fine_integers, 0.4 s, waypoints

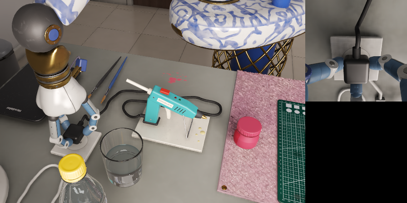R 624 270 41, -4 -3 -100, -28 96 -2, 33, tips 0 -25 145, 22 14 146, -20 12 145. Camera 669 730 514, -34 -66 -67, -89 46 -1
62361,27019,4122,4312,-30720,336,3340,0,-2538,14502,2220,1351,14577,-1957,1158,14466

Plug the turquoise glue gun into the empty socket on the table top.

62343,26998,1883,4331,-30711,338,1864,0,726,12529,-1597,-1324,11190,1717,-849,11667
